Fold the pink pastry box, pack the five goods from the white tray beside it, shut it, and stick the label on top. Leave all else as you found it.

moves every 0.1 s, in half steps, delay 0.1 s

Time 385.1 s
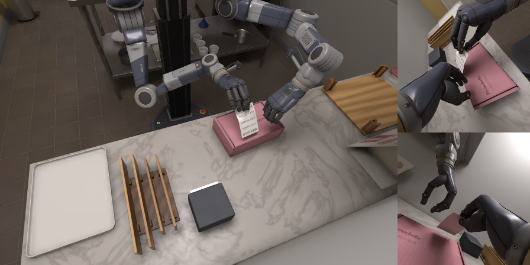C556 R547642376537555425524416451000t515543624i521553626m504555625r488550621l472551609e452666412 L575648375512599506589487543020t515471624i521435625m504435625r487435622l472433609e604608454

hold
hold
hold
hold
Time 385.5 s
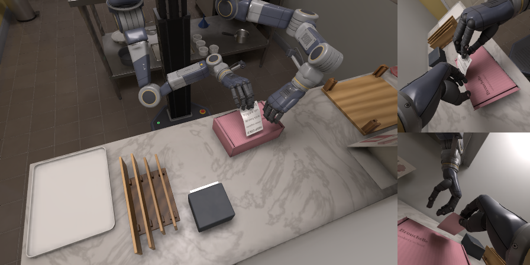C556 R551642379537553424523415452000t515543624i521553626m505555625r488550621l472551609e454666412 L574648375512599506589487543020t515471624i521435625m504435625r487435622l472433609e604608454

R500512503500502500500
R500524503
R497528507500502500500
R494526509e495504503
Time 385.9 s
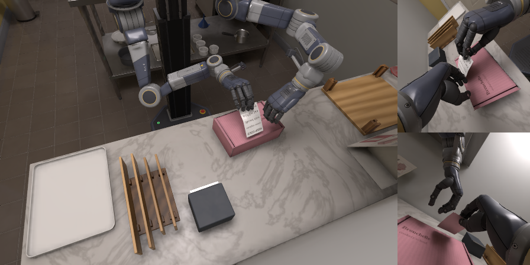C556 R552644379537553424523415452000t515543624i521553626m505555625r488550621l472551609e454666412 L575648375512599506589487543020t515471624i521435625m504435625r487435622l472433609e604608454

R493524515
R490524514 L494500502
R492524516t501510497m500495498 L480508497
R492524516 L464516491502502499500
